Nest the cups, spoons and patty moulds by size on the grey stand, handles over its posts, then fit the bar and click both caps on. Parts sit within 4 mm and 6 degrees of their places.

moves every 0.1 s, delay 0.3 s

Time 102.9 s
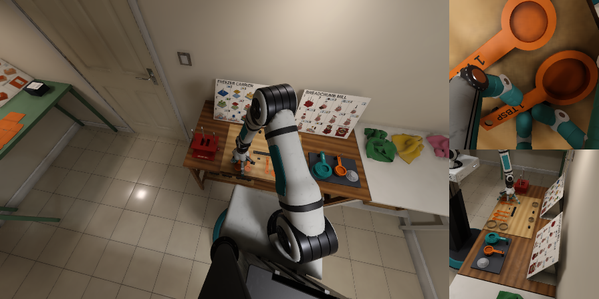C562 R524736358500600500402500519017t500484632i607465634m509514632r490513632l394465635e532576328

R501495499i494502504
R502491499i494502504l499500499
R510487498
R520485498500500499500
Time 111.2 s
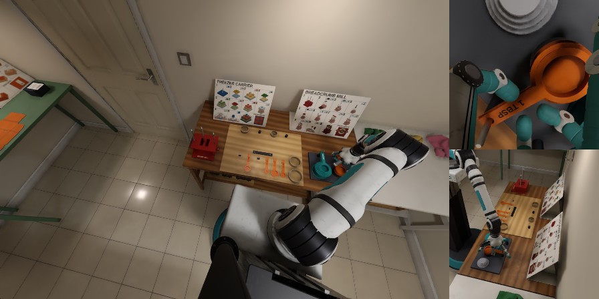C562 R686726348507600499402507519028t500478632i607465635m513517632r487518632l390465632e620596302

R474476499500500501500i503499497
R461482499i503499497
R453492498500500501500
R449501498500500502500
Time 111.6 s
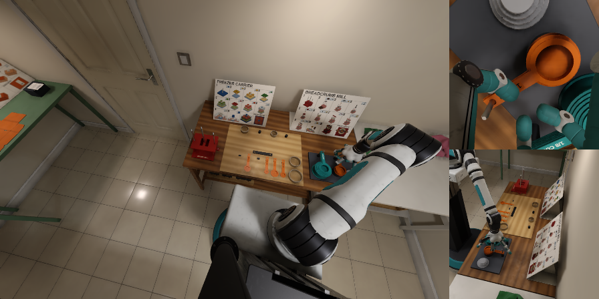C562 R682717348507600499402507519028t500478632i610465632m513517632r487518632l387464629e618589301

R448505498i503499497
R448506498
R448507498500500501500
R449507498
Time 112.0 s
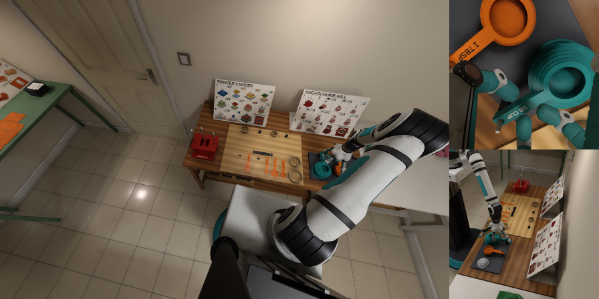C562 R663715347506600499402506519028t500478632i611464631m513517632r487518632l387464629e610576303

R449507498500500502500
R449507498
R449507497
R449506498501500501500
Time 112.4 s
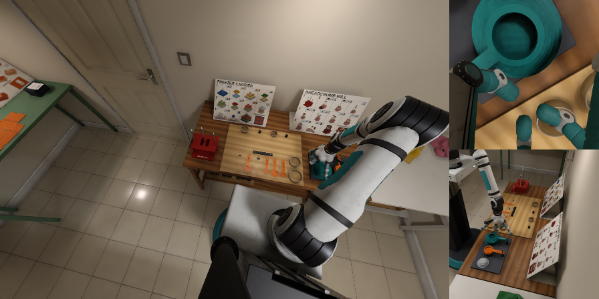C562 R641718347505600499402505519028t500478632i612464630m513517632r487518632l387464629e602570306

R449507498501500502500
R449507497
R449507497
R450506498500500501500
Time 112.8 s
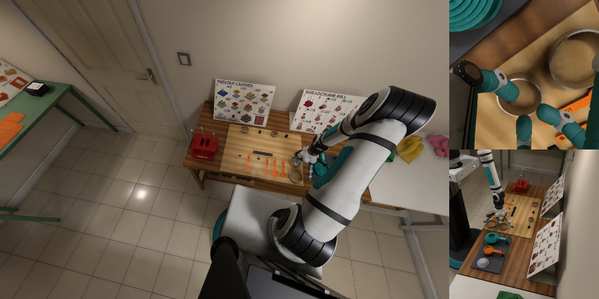C562 R619721347504600500402504519028t500478632i612464630m513517632r487518632l387464629e594566311

R453506498500500502500
R459506498
R465507498
R475508499
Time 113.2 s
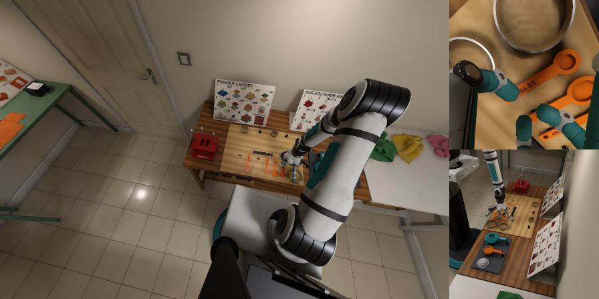C562 R597724346502600500402502519028t500478632i612464630m513517632r487518632l387464629e583565316

R485508498
R494506498501500501500
hold
R501500499500500501500
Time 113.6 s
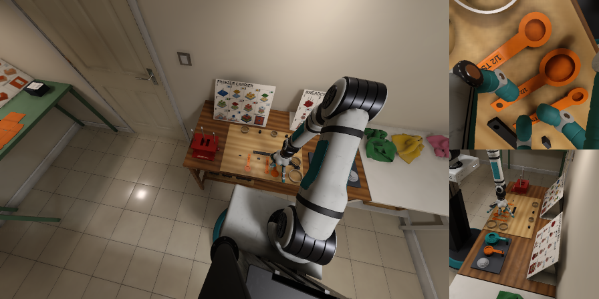C562 R584728346502600500402502519028t500478632i612464630m513517632r487518632l387464629e575567321

hold
R500499499
hold
hold
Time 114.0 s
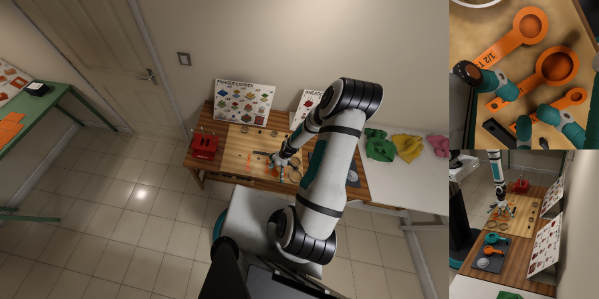C562 R583729346501600500402500519028t500478632i612464630m513517632r487518632l387464629e575568322

hold
R502500499
hold
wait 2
R501505499
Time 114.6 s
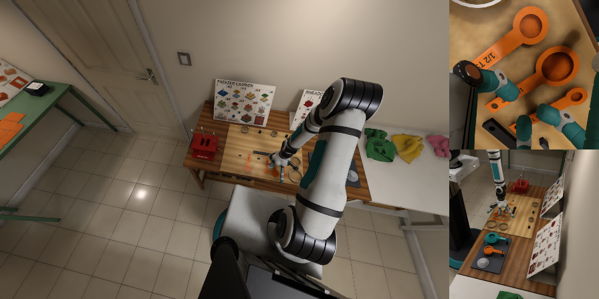C562 R583729346500600500402500519028t500478632i612464630m513517632r487518632l387464629e575568322

R501510499
R501511499
R501509499
R501508499
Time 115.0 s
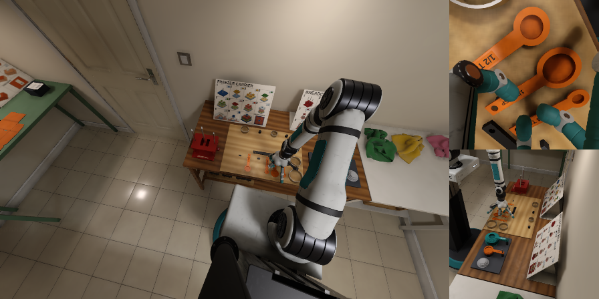C562 R583731346500600500402500519028t500478632i612464630m513517632r487518632l387464629e575569322

R500507498
R500506499
R500504499
R500502499
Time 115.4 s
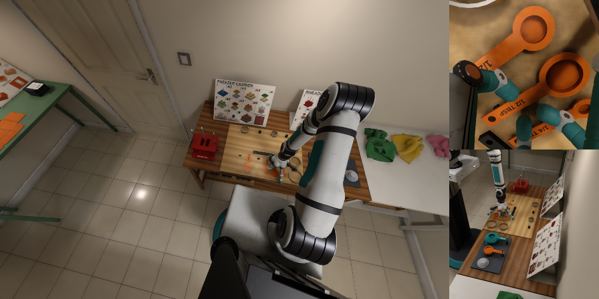C562 R583735346500600500402500519028t500478632i612464630m513517632r487518632l387464629e576573324

hold
hold
R501499499t500501500i501499499m499499500r501499500
Rt500505500m497497500r503496500
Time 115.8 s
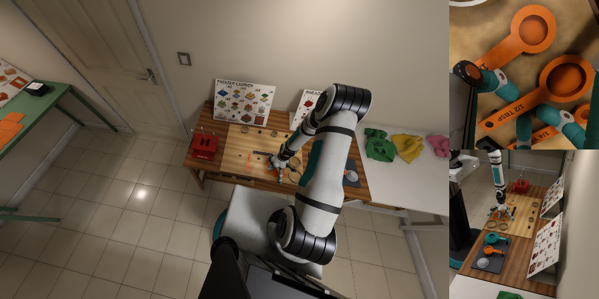C562 R583737346500600500402500519028t500478632i612464630m513517632r487518632l387464629e576575325

hold
Rt500504500m497496500r503496500
Rt500501500m500499500r500499500
Rt500502499i498501502m499498499r502498499l504501503
Rt500503498i495502505m499498498r502498498l506502505
Ri493503506m498498498l506502505
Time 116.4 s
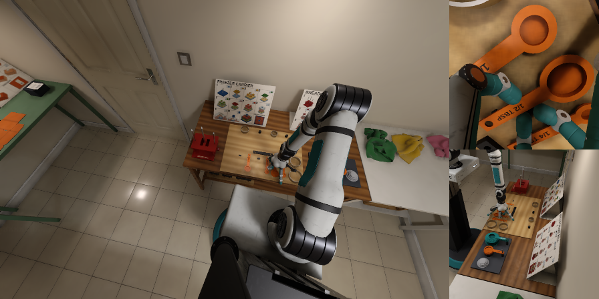C562 R583737346500600500402500519020t500482632i612463629m510515632r489514632l387464629e576575325

Ri493502506l506502505
Ri494502505m499498499l506502505
Ri494502504l506502504
Ri497501502l506502504
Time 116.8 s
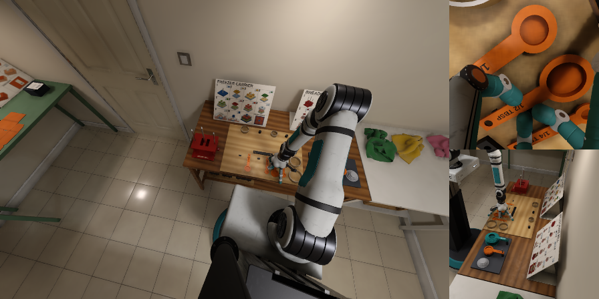C562 R583737346500600500402500519017t500484631i607465635m510514632r491513632l393465634e576575325

Rl507502504
R500496499i496501502r500498499l506502504
R502491499
R509486499i496501503l505501503
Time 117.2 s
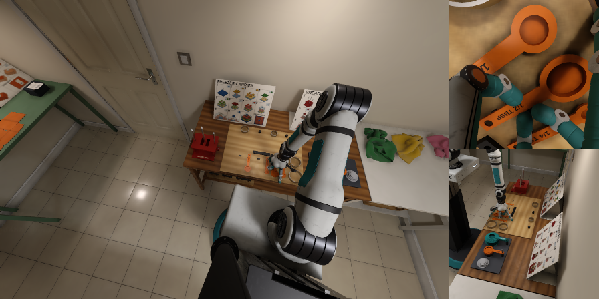C562 R583737346500600500402500519017t500484631i602467638m509514631r491513632l399467638e576575325

R518483499i495502503
R529483499i496501502
R538485500500500499500i499500500
R545485500i499500500
